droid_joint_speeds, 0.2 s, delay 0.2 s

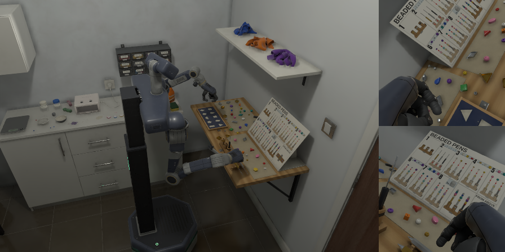R joints 96 0 -62 122 53 -83 -35, 431 -223 940, 34 35 -87, 87 23 43, 8, tips 15 30 124, 15 63 126, 7 43 74, -10 40 66, -21 39 59. L joints 73 77 -62 112 84 -84 4, 441 260 1063, 0 0 -100, -87 50 0, 13, tips 17 -27 107, 17 -67 108, 6 -43 74, -10 -40 66, -21 -39 59. Torso joints 574. Base. Camera -194 -1367 2062, 24 79 -57, 96 -29 0

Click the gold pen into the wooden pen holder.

[-0.09, 0.14, 0.17, -0.26, 0.09, 0.05, 0.44, 0.92, 0.000, 0.000, 0.000, 0.000, 0.000, 0.000, 0.000, 0.000, 0.000, 0.000, 0.000, 0.000, 0.000, 0.000, 0.000, 0.00, 0.00, 0.00, 0.00, 0.00, 0.00, 0.00, 0.87, 0.000, 0.000, 0.000, 0.000, 0.000, 0.000, 0.000, 0.000, 0.000, 0.000, 0.000, 0.000, 0.000, 0.000, 0.000, -0.001, 0.000, 0.000, 0.00]
